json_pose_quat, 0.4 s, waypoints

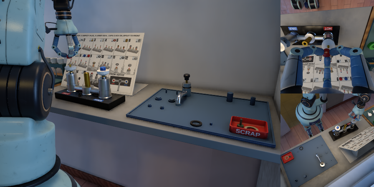R 359 278 180, 0 -1 -100, 52 85 -1, 16, tips 0 -18 132, 14 7 132, -12 7 132. Base. Camera -257 -404 308, 83 46 -32, 48 -88 -2
{"arm": {"position": [0.359, 0.278, 0.180], "rotation": [0.000, 0.270, 0.963, -0.003], "gripper": 0.016, "thumb": [0.000, -0.018, 0.132], "index": [0.014, 0.007, 0.132], "middle": [-0.012, 0.007, 0.132]}, "base": [0.000, 0.000, 0.000]}

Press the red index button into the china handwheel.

{"arm": {"position": [0.360, 0.282, 0.161], "rotation": [0.000, 0.270, 0.963, 0.001], "gripper": 0.001, "thumb": [0.000, -0.008, 0.126], "index": [-0.001, 0.000, 0.121], "middle": [0.001, -0.001, 0.121]}}
